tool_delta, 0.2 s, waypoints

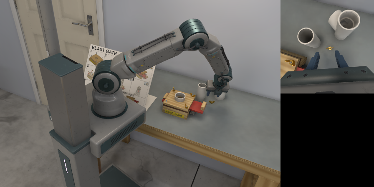R 422 859 1168, 3 89 46, 100 1 -8, 46. Base. Camera 944, 1 59 80, 100 -2 0

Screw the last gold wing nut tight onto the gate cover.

R500513526499505498500 B500500500
